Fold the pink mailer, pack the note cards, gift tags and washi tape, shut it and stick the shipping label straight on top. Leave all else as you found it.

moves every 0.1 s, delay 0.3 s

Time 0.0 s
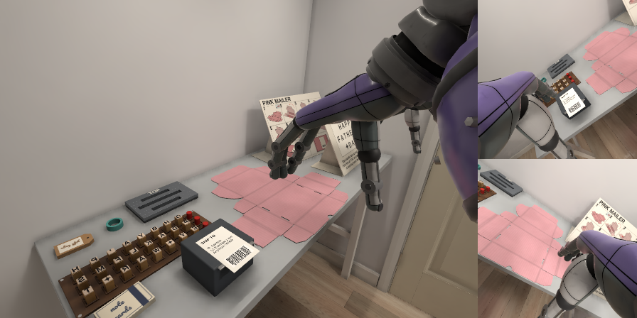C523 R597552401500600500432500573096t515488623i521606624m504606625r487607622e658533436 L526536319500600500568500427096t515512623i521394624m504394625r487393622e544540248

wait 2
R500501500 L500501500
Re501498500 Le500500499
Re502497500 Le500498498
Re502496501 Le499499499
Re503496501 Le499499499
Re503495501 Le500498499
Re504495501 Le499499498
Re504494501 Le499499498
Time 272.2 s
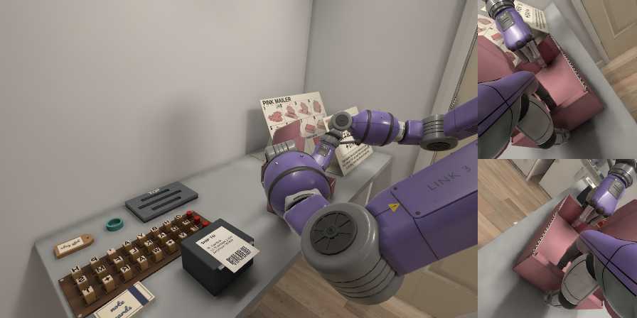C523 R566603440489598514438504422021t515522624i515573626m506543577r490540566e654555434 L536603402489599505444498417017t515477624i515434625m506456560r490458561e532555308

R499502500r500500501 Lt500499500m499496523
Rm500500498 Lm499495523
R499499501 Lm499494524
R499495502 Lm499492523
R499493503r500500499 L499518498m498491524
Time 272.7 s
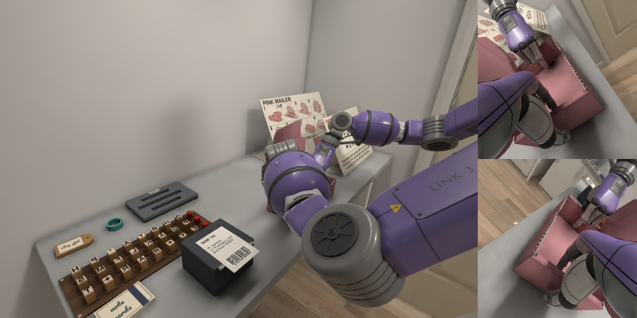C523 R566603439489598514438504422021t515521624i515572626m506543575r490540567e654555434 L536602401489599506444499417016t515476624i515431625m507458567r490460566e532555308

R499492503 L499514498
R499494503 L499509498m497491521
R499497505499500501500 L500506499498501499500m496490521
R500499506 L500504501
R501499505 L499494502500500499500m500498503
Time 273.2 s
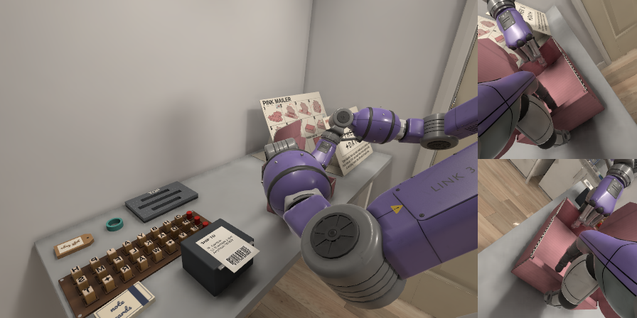C523 R567599440489598513438503422021t515521624i515572626m506543574r490540566e654554435 L536600401489599506444499417018t515476624i515431625m507455579r490460566e532554307

R501499502 L500490499i499497500m500506490
R501500500499500500500 Lm499507487
L500500500m500506488
Lm500503493
Lm500502496
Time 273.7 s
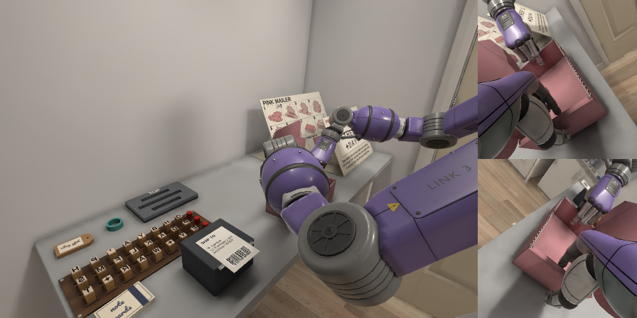C523 R567598442488598512438502422021t515521624i515572626m506543574r490540566e655554436 L536599400490599505444499417018t515476624i517432625m505453583r490460566e531554307

hold
Lm500501498
L501501499
hold
hold
L500500499i499499500
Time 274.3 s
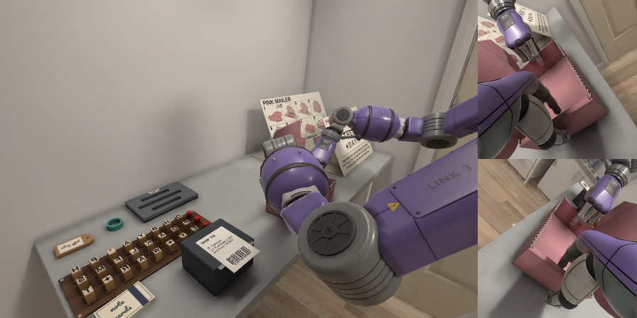C523 R567599442488599512438502422021t515521624i515572626m506543574r490540566e655554436 L536599400490599505444498417017t515476624i517431625m505456575r490460566e531554307

Lm501500500
R499499500t500499500i500501500 L500499499t499504500i498496500
R499488498499500501500t500493500i500507500 L498488497501501499500t500509500i499491500
R499476497498501502500 L495475494t500514500i499486500
R501470500 L495468493501501499500t500517500i500483500
R504469502 L496467492500500499500t500518500i500482500
R516470497 L497470480500495500500t500514500i500487500
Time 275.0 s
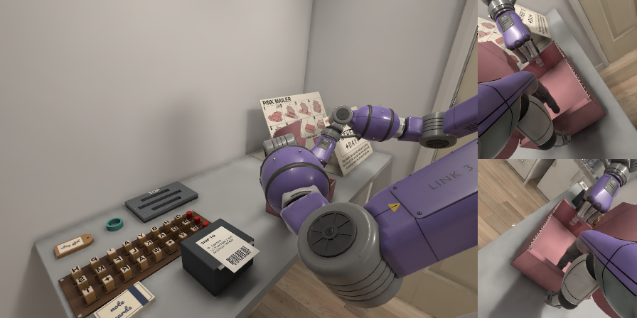C523 R566595442487598511438500422026t515518624i515576626m506543574r490540566e655553437 L535595399491599506443500418026t515481624i515425625m506456575r490460566e530552305

R529473491 L495473465500490500500
R535480490499504499500 L485481460499485501500
R534486495498510499500 L473489464499482501500
R531494503497517499500 L462496468499479501500
R529500509496522498500 L457499470499478501500
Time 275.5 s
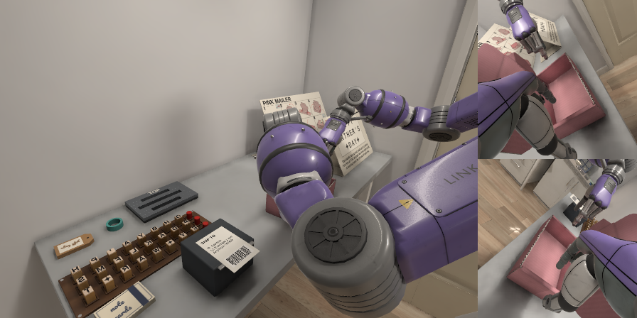C523 R577578439486598511435500424031t515515624i515579626m506543574r490540566e666548440 L530578386490599505455500411058t515503624i515404625m506456575r490460566e526544291

R529502510496524498500 L457500471500478502500e502481473
R529502511496524498500 L456500471500478502500
R529502511496524498500 L456500471499478502500
R528502511496524498500 L457501472499479502500
R529502511496524498500 L457501471500478502500
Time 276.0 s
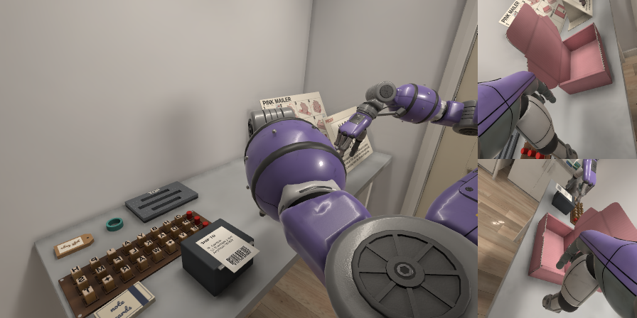C523 R592576441492599509412498452031t515515624i515579626m506543574r490540566e689541437 L509577371486599500491499400058t515503624i515404625m506456575r490460566e527535274

R529502510496524498500e532457497 L458503471500479502500
R523502508497519498500e523452501 L466503476499483502500
R517501506497514499500e512458502 L475504482499487501500
R513501505498511499500e511475498 L479503486500489501500
R512502504498510499500e510500492 L481503486499490501500
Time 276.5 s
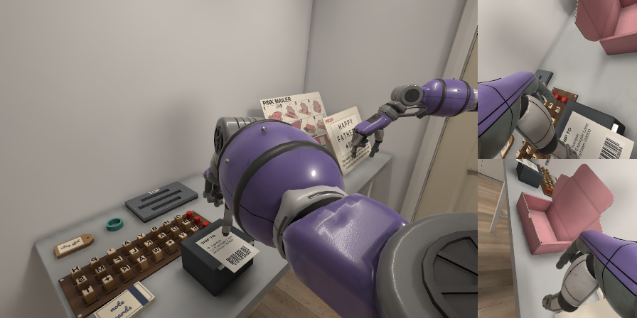C523 R609578446499600503400499498031t515515624i515579626m506543574r490540566e706521435 L484577355485599493533498406058t515503624i515404625m506456575r490460566e528530267

R510501503499509499500e510513489 L476503482499487502500
R506501502e506510493 L466504475500483502500
R502500501500501500500e501502498 L460507470500481502500
Re500499500 L459510468499482502500
L460513467499484502500
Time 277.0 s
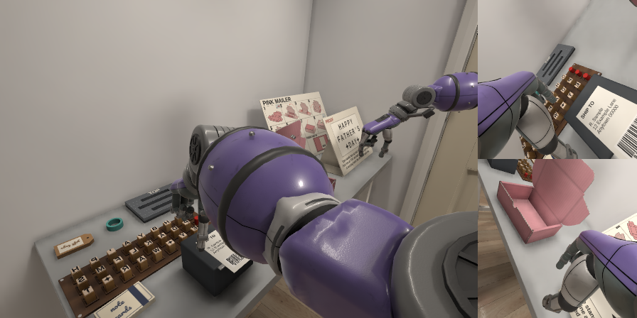C523 R615578448500600501401500514031t515515624i515579626m506543574r490540566e711519431 L470579345485598489555499417058t515503624i515404625m506456575r490460566e529529266

L463516466500487501500
L471512473500490501500
L486506487
R500501500
hold
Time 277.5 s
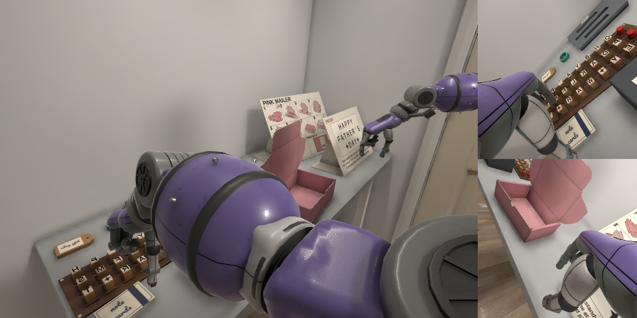C523 R615578448500600500401500514031t515515624i515579626m506543574r490540566e711519431 L451585329487598485575500434058t515503624i515404625m506456575r490460566e528532269

hold
hold
hold
hold
L499500501
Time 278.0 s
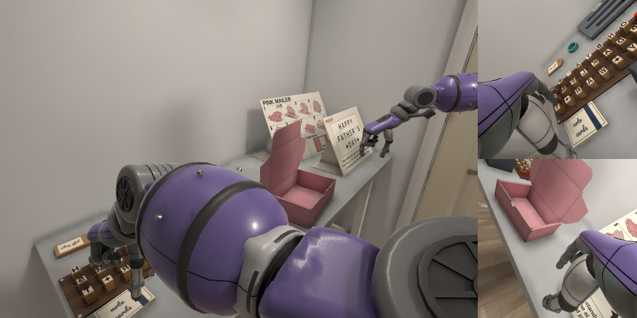C523 R615578448500600500401500514031t515515624i515579626m506543574r490540566e711519431 L449586328487598485576500435058t515503624i515404625m506456575r490460566e528532269

hold
L500500500
hold
L500501500
L501510499
L501521499499499501500
L500525499
L500525499
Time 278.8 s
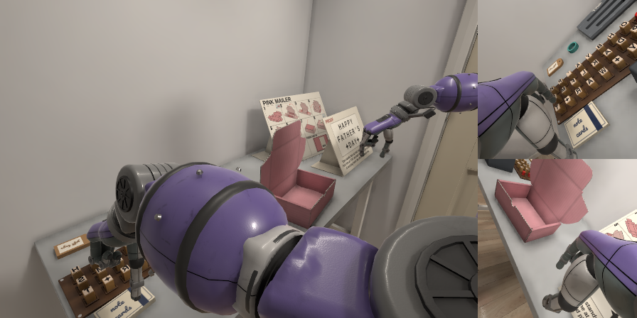C523 R615578448500600500401500514031t515515624i515579626m506543574r490540566e711519431 L449588328487598485576500435058t515503624i515404625m506456575r490460566e528533270

L500525500
L500524501
L499517501
L499512501
L499508500
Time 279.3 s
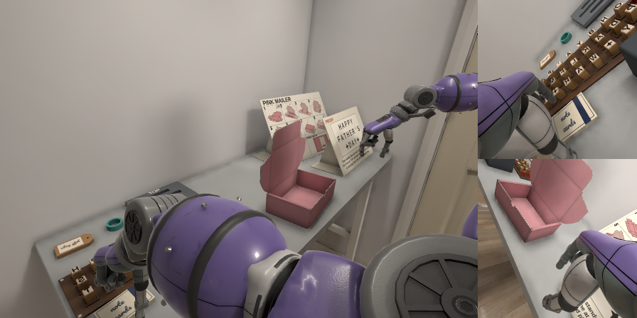C523 R615578448500600500401500514031t515515624i515579626m506543574r490540566e711519431 L449600327486598484577500436058t515503624i515404625m506456575r490460566e529539273

L500508500
L502506499
L504503497
L505503496
L504504496
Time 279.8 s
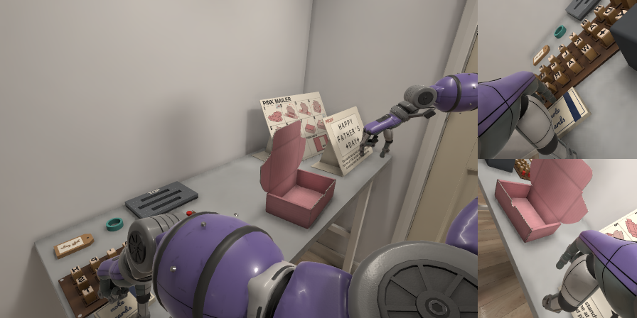C523 R615578448500600500401500514031t515515624i515579626m506543574r490540566e711519431 L449606328486598484577500436058t515503624i515403625m506456575r490460566e530541274

Li501504501
hold
L501503499i501507502
hold
Lt500497500i501509502
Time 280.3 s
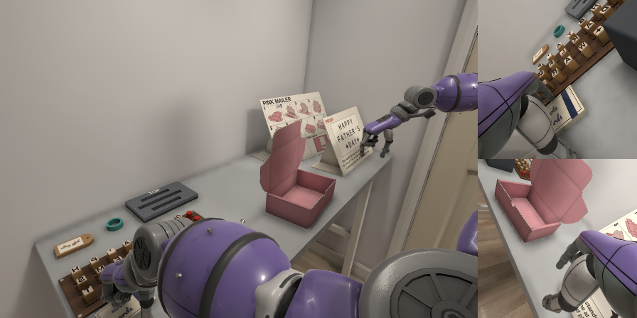C523 R615578448500600500401500514031t515515624i515579626m506543574r490540566e711519431 L450606327485598485577501436060t515503624i514400625m506456575r490460566e531541273

L502501498t500495500i501508501
L504500497t500495500
L503499497t500495500i500498500
L503499497t500495500
L502501499t500495500
L500503500t500495500
Lt500496500
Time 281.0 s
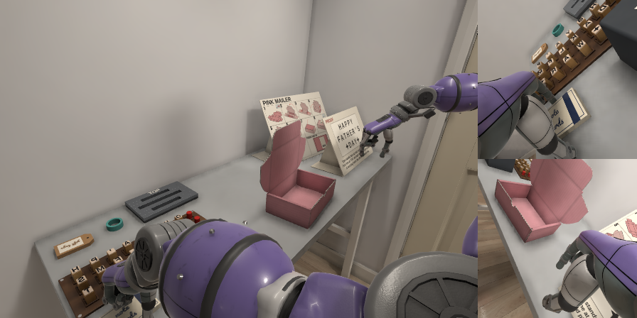C523 R615578448500600500401500514031t515515624i515579626m506543574r490540566e711519431 L451607325486598484577500436051t515497624i515405626m506456575r490460566e531540271

Lt500496500
Lt500496500
Lt500496500
Lt500496500
Lt500496500
hold
Lt501496500
Lt501497500
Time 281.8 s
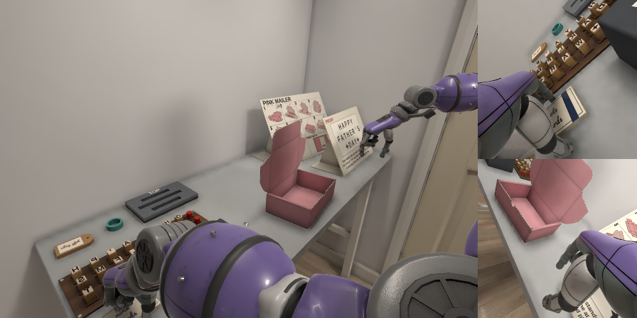C523 R615578448500600500401500514031t515515624i515579626m506543574r490540566e711519431 L451607325486598484577500436043t514488624i515403626m506456575r490460566e531540271

Lt501497500
Lt501501500
Lt501495500i500506501m500500499
Lt501488499i500515502m500500497r500500497
Lt502479497i501522501
Lt502480497i501520500m500500497r500500497
Lt501484497i501519499m500500497r500500497
L501497499m500500497
L501491499t501484496i502519498m500500497r500500497
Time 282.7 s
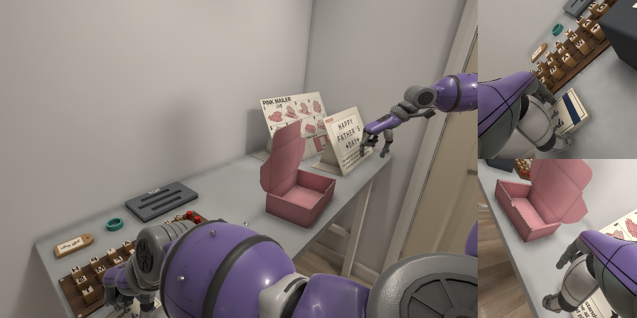C523 R615578448500600500401500514031t515515624i515579626m506543574r490540566e711519431 L451607325486598484577500436031t515480624i515412627m506456572r490460563e531540271

L500474500t501482496m500500497r500499497
L500457501m500500497
L510455509500504500500m500500497r500499497
L525464520500510499500
L535474527500514499500m500500497r500499498
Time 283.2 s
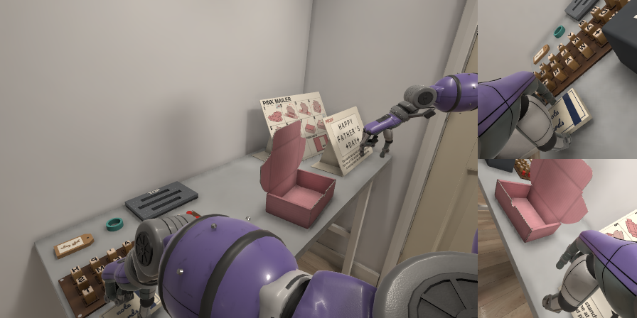C523 R615578448500600500401500514031t515515624i515579626m506543574r490540566e711519431 L451596325486598484577500436031t515480624i516413626m506456567r490459558e530535267

L538482530500516500500e501485490
L541489533500518500500
L541493533501518499500t502482496m500499499r500499500
L542496533501518499500
L542496534500519499500
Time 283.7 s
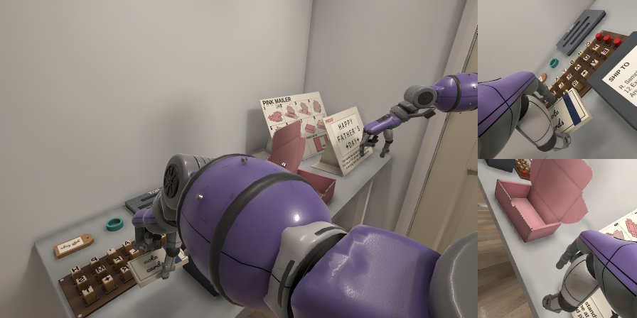C523 R615578448500600500401500514031t515515624i515579626m506543574r490540566e711519431 L467583337482597487561500421031t515480624i516413626m506456563r490458556e531526262

L541497533500518499500
L542498533500518499500
L543500532500517500500
L544501531501517500500
L544502530500517499500
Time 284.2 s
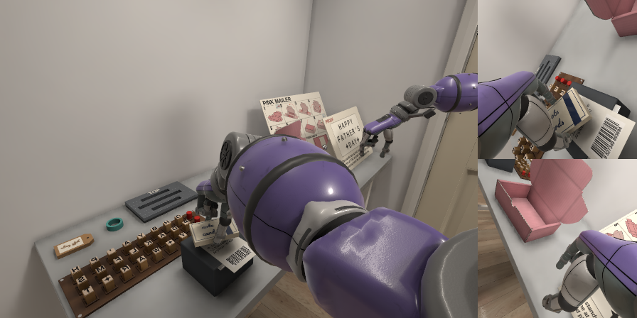C523 R615578448500600500401500514031t515515624i515579626m506543574r490540566e711519431 L491581355480598493530500405031t515480624i516413626m506455562r490457556e530530265

L544502531500516499500
L543503532500517500500
L542503532500518500500
L537503535500519499500
L535503541501522499500
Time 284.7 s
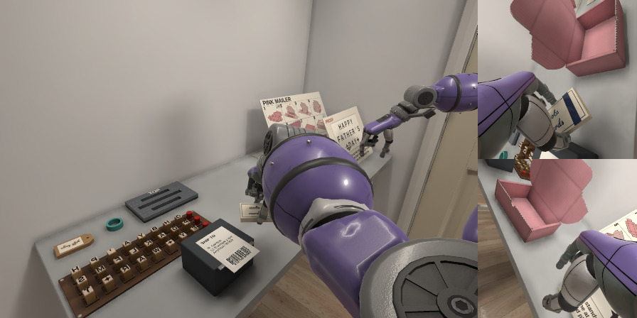C523 R615578448500600500401500514031t515515624i515579626m506543574r490540566e711519431 L518582373478598501495500400031t515480624i516413626m506455562r490457556e529541275

L532504543501522499500
L531504543500522500500
L526503544500519500500
L523503547500515500500
L518509545501510500500
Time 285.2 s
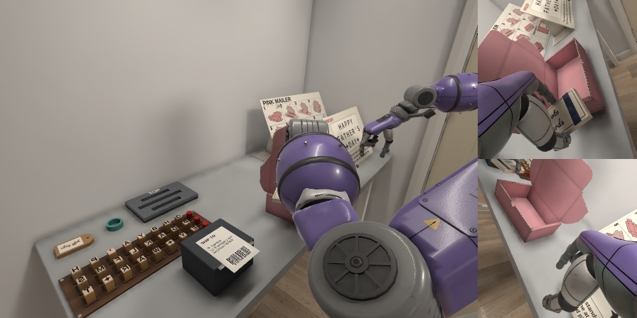C523 R615578448500600500401500514031t515515624i515579626m506543574r490540566e711519431 L536584392481598508460500408031t515480624i516413626m506455562r490457556e529550297

L515518542501507500500
L509531531500504500500
L502542518
L499539507501500500500
L499523501
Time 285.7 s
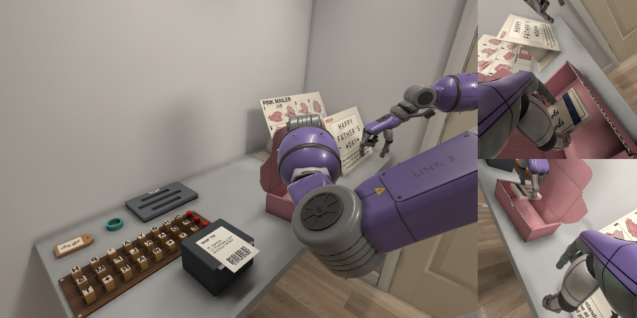C523 R615578448500600500401500514031t515515624i515579626m506543574r490540566e711519431 L548590416483598512440500420031t515480624i516413626m506455562r490457556e534554321

L499514499
L500512499
L500509499
hold
hold
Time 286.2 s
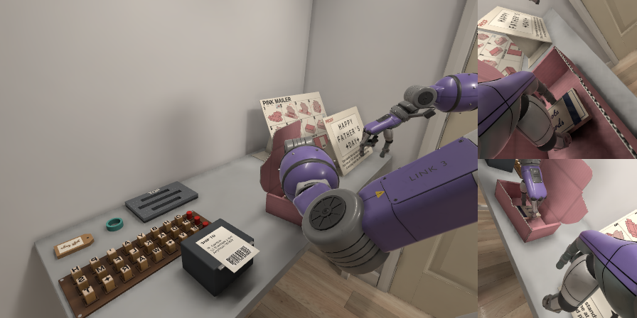C523 R615578448500600500401500514031t515515624i515579626m506543574r490540566e711519431 L548606419483598513440500420031t515480624i516413626m506455562r490457556e538558322

Lt502488498i500512500
Lt500497500i500503500
Lt500501500i500499500
Lt500502500i500499500
Lt500503500i500499500
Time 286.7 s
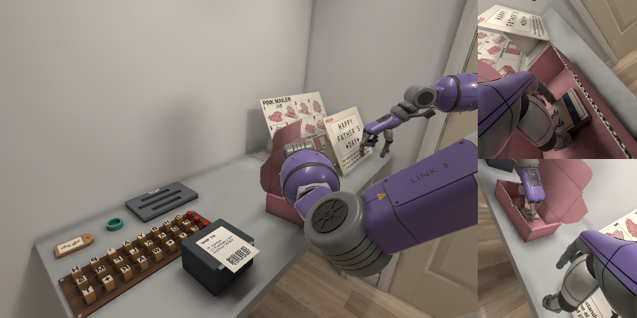C523 R615578448500600500401500514031t515515624i515579626m506543574r490540566e711519431 L548606419483598513440500420032t515480624i515411626m506455562r490457556e538559322

Lt500503500i500499500
Lt500512500i500493500m500501503r500501502
Lt500519500i500491500m500501507r500502506
Lt501521500i500494500m500502507r500503507
Lt501516499i499500500m500501507r500502506
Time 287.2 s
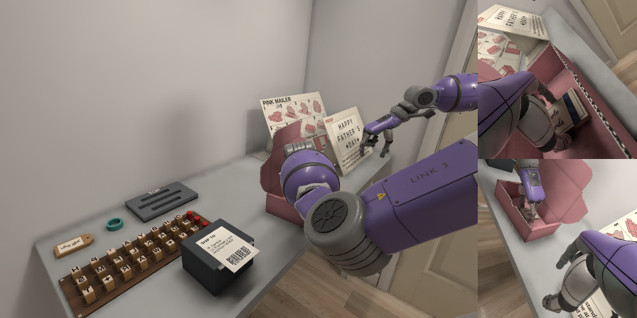C523 R615578448500600500401500514031t515515624i515579626m506543574r490540566e711519431 L548606419483598513440500420041t515487624i515405626m506456564r490457557e538559322

Lt500504500i499504500m500500505r500501504
Lt500496500i500504499m500499504r500500503
Li500504500
Lt500496501i500503500
Lt500498500i500502500
